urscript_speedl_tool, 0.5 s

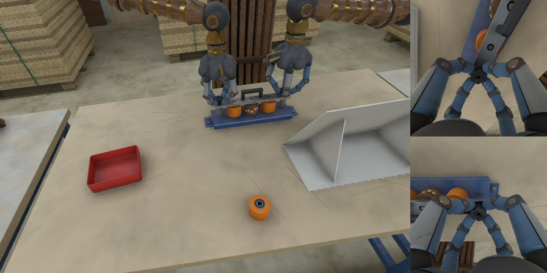R 12 504 723, 0 100 0, -78 0 63, 28, tips 0 -24 177, 24 0 177, 0 24 177, -23 0 177. L 261 503 753, 0 100 0, -97 0 26, 28, tips 0 24 177, 25 0 177, 1 -23 177, -23 0 176. Base. Camera 612, -5 69 72, 100 8 0

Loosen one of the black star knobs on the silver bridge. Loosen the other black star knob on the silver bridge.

speedl(in_tool([-0.001, 0.000, -0.001, 0.00, 0.00, -0.29]), a=5) # right
rq_move(208) # right
set_thumb([0.000, -0.026, 0.007]) # right
set_index([0.034, 0.001, 0.012]) # right
set_middle([-0.001, 0.035, 0.012]) # right
set_ring([-0.035, -0.001, 0.012]) # right
speedl(in_tool([0.001, 0.000, -0.001, 0.00, 0.00, -0.29]), a=5) # left
rq_move(208) # left
set_thumb([0.000, 0.031, 0.009]) # left
set_index([0.037, -0.002, 0.014]) # left
set_middle([-0.001, -0.039, 0.014]) # left
set_ring([-0.038, 0.001, 0.014]) # left
set_base([0.000, 0.000, 0.000])
